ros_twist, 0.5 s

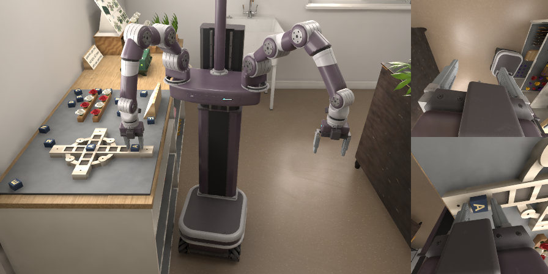R 369 -312 59, -14 -2 -99, 18 -98 0, 50. L 398 503 160, 0 0 -100, 0 -100 0, 94. Base. Camera 1552 224 932, -82 -15 -55, -18 98 0

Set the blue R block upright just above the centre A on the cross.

right_twist: {linear: {x: -0.074, y: -0.092, z: 0.060}, angular: {x: -0.05, y: -0.05, z: -0.30}}
right_gripper: {position: 0.050}
left_twist: {linear: {x: 0.000, y: 0.001, z: 0.000}, angular: {x: 0.00, y: 0.00, z: 0.00}}
left_gripper: {position: 0.094}
cmd_vel: {linear: {x: 0.000, y: 0.000}, angular: {z: 0.000}}
